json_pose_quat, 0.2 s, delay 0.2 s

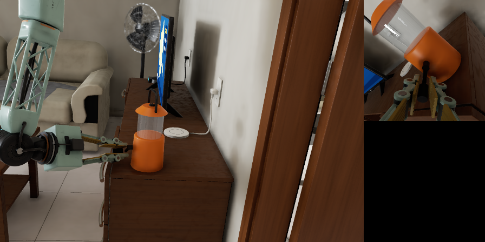R 509 667 50, 75 60 -26, 16 -56 -81, 21. Camera 575 -318 505, 12 94 -32, 99 -10 10
{"arm": {"position": [0.509, 0.667, 0.050], "rotation": [0.451, -0.784, 0.130, -0.406], "gripper": 0.021}}

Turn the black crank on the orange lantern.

{"arm": {"position": [0.514, 0.651, 0.040], "rotation": [0.221, -0.840, -0.032, -0.495], "gripper": 0.016}}
